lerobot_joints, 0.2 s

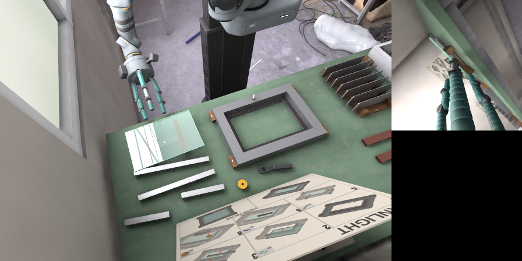R joints 55 54 71 99 38 95 -110, 319 -455 51, 97 3 -25, -25 -2 -97, 61. Torso joints 761. Base. Camera 798 -407 661, -50 9 -86, 32 94 -9
{"j1.pos": 54.9, "j2.pos": 54.4, "j3.pos": 71.2, "j4.pos": 99.0, "j5.pos": 38.0, "j6.pos": 95.1, "j7.pos": -109.9, "grip.pos": 48, "t1.pos": 760.9, "forward.pos": 0.0, "left.pos": 0.0, "turn_left.pos": 0.0}

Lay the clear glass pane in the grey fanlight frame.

{"j1.pos": 56.3, "j2.pos": 52.8, "j3.pos": 76.3, "j4.pos": 95.8, "j5.pos": 37.3, "j6.pos": 98.9, "j7.pos": -113.2, "grip.pos": 24, "t1.pos": 760.9, "forward.pos": 0.0, "left.pos": 0.0, "turn_left.pos": 0.0}
